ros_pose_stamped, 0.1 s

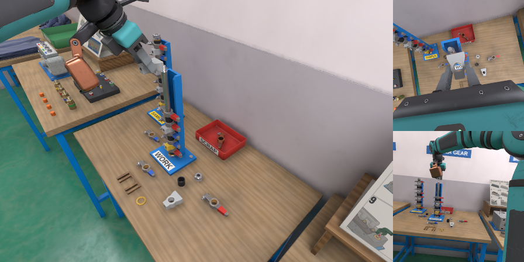R 604 427 397, 49 5 -87, 11 -99 0, 31. Base. Camera 406 -83 633, 43 63 -65, 82 -57 0
pose: {position: {x: 0.6039, y: 0.4274, z: 0.3969}, orientation: {x: -0.965, y: -0.055, z: -0.255, w: 0.013}}
gripper: {position: 0.0309}
base: {forward: 0.0000, left: 0.0000, turn_left: 0.000}

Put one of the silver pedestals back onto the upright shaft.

pose: {position: {x: 0.6465, y: 0.4455, z: 0.4129}, orientation: {x: -0.965, y: -0.050, z: -0.257, w: 0.014}}
gripper: {position: 0.0213}
